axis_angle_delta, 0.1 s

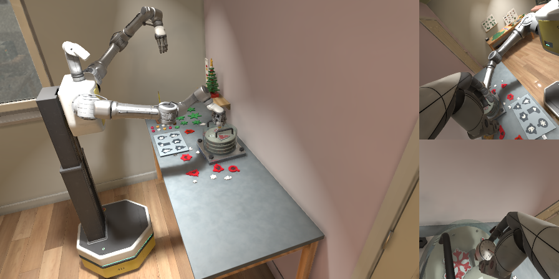R 825 -121 1021, 1 -1 -100, 69 -72 1, 24, tips 14 23 134, 15 78 135, 7 49 68, -12 46 60. L 567 278 1438, 1 0 -100, -4 100 0, 38, tips 14 -24 134, 25 -78 136, 7 -78 136, -11 -78 131. Base. Camera 269 -1566 1845, 27 81 -52, 94 -34 -3

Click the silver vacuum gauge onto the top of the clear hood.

right position: 0.0 -0.1 -0.4; gripper: 0.9; thumb: -0.2 3.9 -1.4; index: 0.8 -4.2 -1.7; middle: 0.0 0.0 0.0; ring: 0.0 0.0 0.0
left position: 0.0 0.0 0.0; rotation: 0.98 0.21 -0.05 0.1; gripper: 3.8; thumb: 0.0 -0.1 -0.1; middle: 0.0 0.0 0.0; ring: 0.0 0.1 0.0
base: 0.0 0.0 0.0
